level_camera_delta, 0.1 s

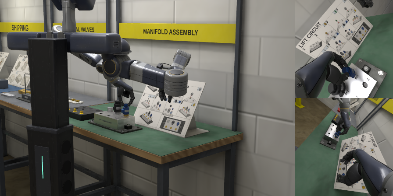R 94 372 1992, 0 100 -1, -45 0 89, 43, tips 15 18 124, 24 75 125, 6 76 125, -10 40 66, -22 39 59. L -115 436 2189, -1 100 0, -96 -1 -29, 16, tips 15 -31 124, 24 -62 125, 6 -64 126, -10 -42 57, -22 -41 51. Base. Camera 571, 0 18 98, 100 0 0

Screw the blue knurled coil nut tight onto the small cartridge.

R500500500500500500499t500500500m500500500r500500499l500500499 L500499501500525499485t499490497i499506498m500508497r500498499l500499499 B500500500
